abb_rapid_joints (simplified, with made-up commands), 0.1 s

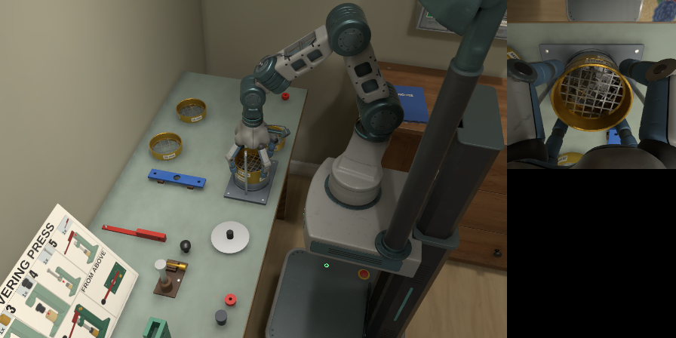R joints 99 -115 20 116 0 44 -31, 370 -67 889, 0 0 -100, 68 73 0, 108, tips 0 -62 157, 63 0 157, 0 65 158, -64 0 158. Torso joints 586. Base. Camera 109 864 1878, 18 -66 -73, -96 -27 0
MoveAbsJ [98.9,-115.0,20.2,115.9,0.0,43.8,-31.1], v10, fine, tool0;
g_MoveTo 108.3;
Set_thumb [0.0,-61.9,157.2];
Set_index [62.9,0.0,157.3];
Set_middle [0.0,65.4,157.5];
Set_ring [-64.4,0.0,157.7];
Set_torso [586.4];
Set_base [0.0,0.0,0.0];

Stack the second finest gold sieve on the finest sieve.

MoveAbsJ [98.6,-114.8,18.3,115.6,0.0,46.0,-31.0], v80, fine, tool0;
g_MoveTo 135.5;
Set_thumb [0.0,-79.9,157.2];
Set_index [79.9,0.0,157.3];
Set_middle [0.0,82.4,157.5];
Set_ring [-81.4,0.0,157.7];
Set_base [0.0,0.1,0.0];
